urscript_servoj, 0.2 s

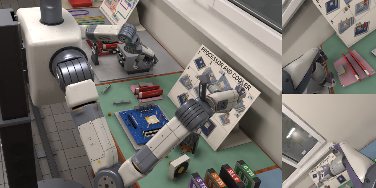R joints 9 42 39 116 -94 66 -116, 499 -393 410, 46 88 -10, 89 -46 -1, 96, tips 15 -12 123, 21 106 124, 4 106 125, -13 107 122, -28 104 102. L joints 38 47 -45 120 31 -86 52, 527 213 112, 0 3 -100, -100 -2 0, 31, tips 16 -15 108, 16 -79 108, 6 -44 75, -10 -40 66, -21 -39 60. Torso joints 664. Camera -166 -1168 1008, 37 74 -56, 92 -39 8
servoj([0.1555, 0.7321, 0.6829, 2.0300, -1.6421, 1.1600, -2.0230]) # right
rq_move(0) # right
set_thumb([0.015, -0.012, 0.123]) # right
set_index([0.021, 0.106, 0.124]) # right
set_middle([0.004, 0.106, 0.125]) # right
set_ring([-0.013, 0.107, 0.122]) # right
set_little([-0.028, 0.104, 0.102]) # right
servoj([0.6697, 0.8202, -0.7913, 2.0922, 0.5437, -1.5004, 0.9103]) # left
rq_move(172) # left
set_thumb([0.016, -0.015, 0.108]) # left
set_index([0.016, -0.079, 0.108]) # left
set_middle([0.006, -0.044, 0.075]) # left
set_ring([-0.010, -0.040, 0.066]) # left
set_little([-0.021, -0.039, 0.060]) # left
set_torso([0.664])

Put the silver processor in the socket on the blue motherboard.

servoj([0.6119, 0.7834, -0.8598, 2.0321, 0.4218, -1.4347, 0.9007]) # left
rq_move(173) # left
set_index([0.015, -0.079, 0.108]) # left
set_ring([-0.010, -0.040, 0.065]) # left
set_little([-0.021, -0.039, 0.059]) # left
